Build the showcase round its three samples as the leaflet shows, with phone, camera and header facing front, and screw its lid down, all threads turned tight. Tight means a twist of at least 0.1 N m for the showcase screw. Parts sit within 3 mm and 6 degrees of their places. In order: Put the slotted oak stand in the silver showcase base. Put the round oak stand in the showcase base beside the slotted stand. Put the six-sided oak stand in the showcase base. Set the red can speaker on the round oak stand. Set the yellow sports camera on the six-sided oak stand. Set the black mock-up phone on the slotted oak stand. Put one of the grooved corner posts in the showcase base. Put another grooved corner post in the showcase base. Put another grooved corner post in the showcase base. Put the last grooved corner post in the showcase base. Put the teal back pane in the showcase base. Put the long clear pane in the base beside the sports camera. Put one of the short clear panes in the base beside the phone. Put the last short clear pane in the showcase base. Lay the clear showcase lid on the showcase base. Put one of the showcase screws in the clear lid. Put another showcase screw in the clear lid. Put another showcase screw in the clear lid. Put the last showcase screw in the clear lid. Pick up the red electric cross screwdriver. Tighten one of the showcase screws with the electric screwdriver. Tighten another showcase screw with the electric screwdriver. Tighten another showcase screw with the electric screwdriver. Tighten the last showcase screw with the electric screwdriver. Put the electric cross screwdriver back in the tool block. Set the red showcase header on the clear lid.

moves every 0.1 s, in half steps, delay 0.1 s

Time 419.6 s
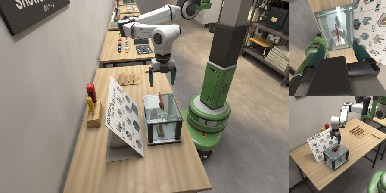C538 R515614420500600500400500490094e471563494

done
